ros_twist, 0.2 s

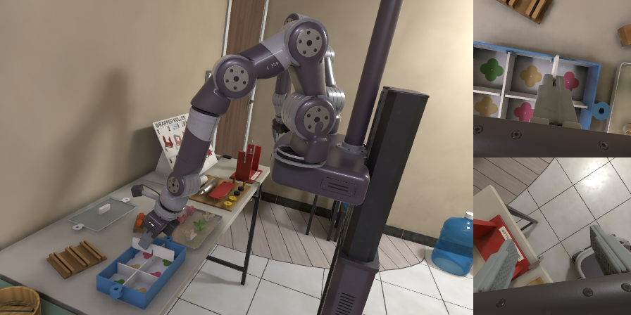R 207 -417 231, -16 -42 -89, -94 35 0, 94. L 392 334 70, 43 3 -90, 6 -100 -1, 2. Base. Camera -31 905 575, 31 -89 -32, -92 -37 13

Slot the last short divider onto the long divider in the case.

right_twist: {linear: {x: 0.000, y: 0.000, z: 0.000}, angular: {x: 0.00, y: 0.00, z: 0.00}}
right_gripper: {position: 0.094}
left_twist: {linear: {x: 0.002, y: -0.003, z: -0.024}, angular: {x: 0.00, y: 0.00, z: 0.00}}
left_gripper: {position: 0.000}
cmd_vel: {linear: {x: 0.000, y: 0.000}, angular: {z: 0.00}}
